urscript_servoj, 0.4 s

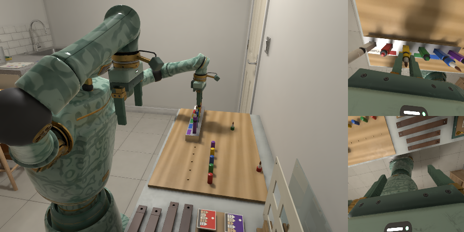R joints 158 39 -88 106 -95 140 -158, 377 -164 341, 0 0 -100, 0 -100 0, 110. L joints 112 73 -76 97 146 -137 -110, 509 442 133, 0 -1 -100, -12 -99 1, 18. Torso joints 161. Base. Camera 602 -685 590, -18 88 -43, 98 20 -1
servoj([2.7490, 0.6890, -1.5288, 1.8553, -1.6661, 2.4469, -2.7531]) # right
rq_move(0) # right
servoj([1.9580, 1.2720, -1.3311, 1.6932, 2.5398, -2.3890, -1.9213]) # left
rq_move(213) # left
set_torso([0.161])
set_base([0.000, 0.000, 0.0000])

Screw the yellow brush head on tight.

servoj([2.7437, 0.6891, -1.5286, 1.8579, -1.6658, 2.4426, -2.7493]) # right
servoj([1.8544, 1.2625, -1.2101, 1.6915, 2.5456, -2.4426, -2.6656]) # left
rq_move(225) # left
set_torso([0.162])
set_base([0.000, 0.000, -0.0003])
